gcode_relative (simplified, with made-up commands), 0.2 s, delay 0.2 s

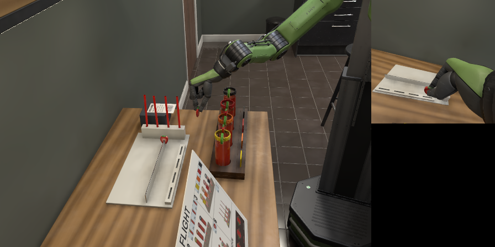R 574 -543 1065, 33 -4 -94, 10 -99 8, 0, tips 15 35 125, 17 51 125, 7 44 66, -10 42 58. Base. Camera 1458 -109 1644, -73 -40 -55, -44 89 -6

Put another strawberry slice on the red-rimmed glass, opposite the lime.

G91 G1 X0.0 Y0.0 Z0.0 A0.0 B0.0 C0.0 S0.1
M100 (base) -57.1 -0.2 0.5
